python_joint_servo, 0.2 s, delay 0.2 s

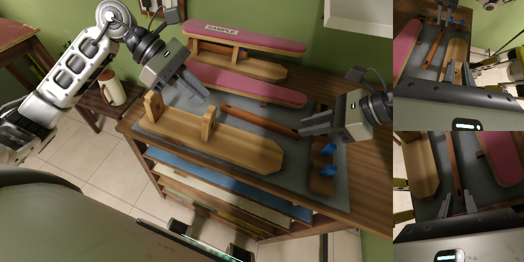R joints 34 32 -24 99 -106 93 -47, 463 -140 865, 7 59 -81, 99 -12 0, 27. L joints 29 43 -18 116 -79 85 -45, 378 119 959, -3 -82 -58, -100 4 0, 16. Torso joints 367. Base. Head 21 55. Camera 108 26 1230, 54 21 -82, 36 -93 0
right.servo_j([0.591, 0.566, -0.415, 1.736, -1.855, 1.619, -0.826])
right.gripper.move(0.027)
left.servo_j([0.503, 0.759, -0.309, 2.024, -1.378, 1.488, -0.793])
left.gripper.move(0.016)
torso.move(0.367)
base.move(0.000, 0.000, 0.000)
head.move(0.367, 0.953)

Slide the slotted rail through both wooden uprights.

right.servo_j([0.593, 0.567, -0.420, 1.726, -1.857, 1.621, -0.831])
left.servo_j([0.501, 0.759, -0.306, 2.023, -1.375, 1.489, -0.796])
head.move(0.365, 0.950)
